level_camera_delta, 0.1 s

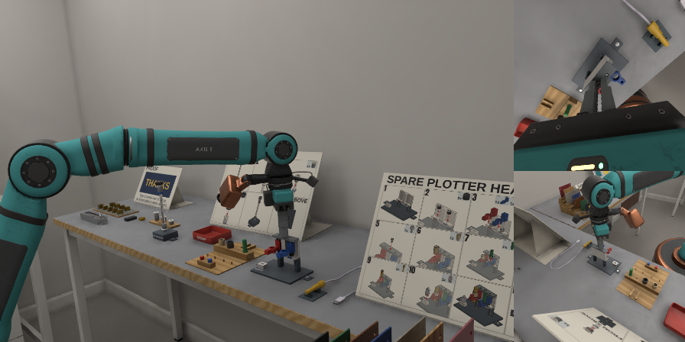R 41 377 1148, 0 100 0, 10 0 -100, 8. Camera 491, -1 18 98, 100 8 0

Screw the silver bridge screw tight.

R500501500500504500492
